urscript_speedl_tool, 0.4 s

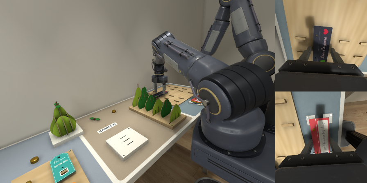R 386 324 751, 0 100 0, 67 0 -74, 58. L 141 313 876, 0 100 0, 67 0 -74, 67. Base. Camera 343, -3 32 95, 100 8 0

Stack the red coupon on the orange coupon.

speedl(in_tool([-0.007, 0.006, 0.000, 0.00, 0.00, 0.00]), a=5) # right
rq_move(144) # right
speedl(in_tool([0.000, 0.000, 0.000, 0.00, 0.00, 0.00]), a=5) # left
rq_move(100) # left
set_base([0.000, 0.000, 0.000])
